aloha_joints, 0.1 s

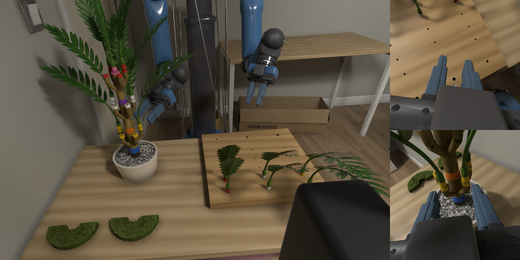R joints -12 -2 113 -54 -66 54, 566 -281 880, 71 -61 -36, -65 -76 0, 50. L joints -5 11 119 21 -95 -26, 559 94 895, 49 -41 -77, -64 -77 0, 26. Torso joints 578. Base. Camera 1266 -165 1264, -84 6 -55, 11 99 -6
[-0.084, 0.185, 2.079, 0.373, -1.661, -0.461, 0.27, -0.209, -0.032, 1.976, -0.940, -1.158, 0.936, 0.54, 0.578, 0.000, 0.000, 0.000]

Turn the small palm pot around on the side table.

[-0.084, 0.184, 2.079, 0.372, -1.661, -0.460, 0.27, -0.115, -0.120, 2.045, -0.779, -0.962, 0.783, 0.54, 0.578, 0.000, 0.000, 0.000]
